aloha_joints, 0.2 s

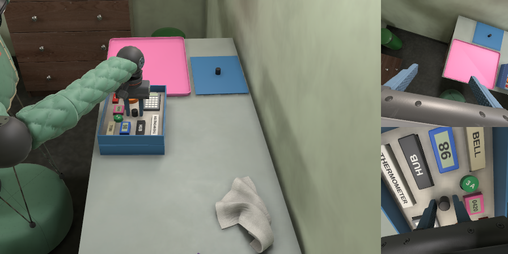R joints 110 62 -109 122 -83 84 157, 640 -298 69, 0 0 -100, -99 15 0, 34. L joints 137 69 -91 117 105 -103 50, 584 385 478, 43 0 -90, 0 -100 0, 110. Torso joints 546. Base. Camera 659 -1447 966, 12 75 -65, 99 -14 2
[2.391, 1.197, -1.597, 2.040, 1.835, -1.791, 0.870, 1.00, 1.913, 1.082, -1.899, 2.138, -1.454, 1.466, 2.748, 0.31, 0.546, 0.000, 0.000, 0.000]

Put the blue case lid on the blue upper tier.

[2.392, 1.197, -1.597, 2.040, 1.835, -1.791, 0.870, 1.00, 1.943, 1.081, -1.908, 2.136, -1.432, 1.474, 2.744, 0.31, 0.546, 0.000, 0.000, 0.000]
